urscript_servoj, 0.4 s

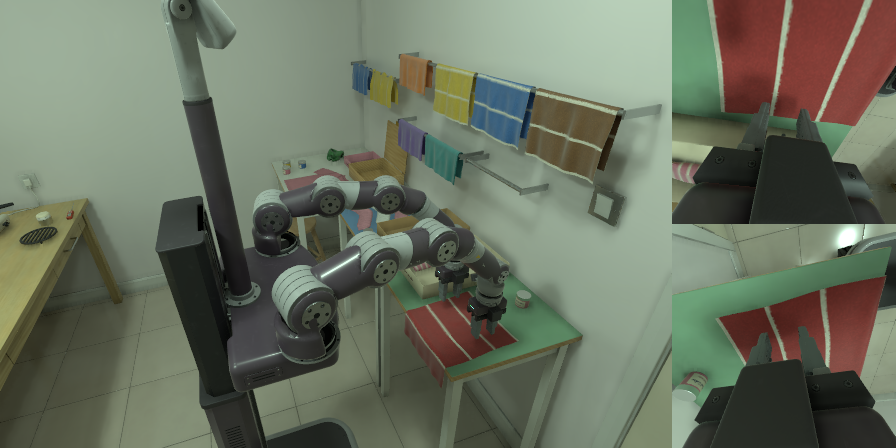R joints -11 78 6 51 0 45 101, 589 -86 49, 1 0 -100, -100 1 -1, 41. L joints -11 78 4 53 0 45 -80, 585 89 48, -1 0 -100, -100 0 1, 41. Torso joints 779. Base. Camera -22 -774 927, 23 83 -50, 95 -30 -6
servoj([-0.1922, 1.3575, 0.1001, 0.8928, -0.0002, 0.7791, 1.7714]) # right
rq_move(145) # right
servoj([-0.1868, 1.3675, 0.0732, 0.9201, 0.0074, 0.7838, -1.3889]) # left
rq_move(144) # left
set_torso([0.779])
set_base([0.000, 0.000, 0.0000])

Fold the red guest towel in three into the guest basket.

servoj([-0.1962, 1.3717, 0.1031, 0.8856, -0.0001, 0.7691, 1.7753]) # right
servoj([-0.1855, 1.3855, 0.0738, 0.9085, 0.0074, 0.7783, -1.3902]) # left
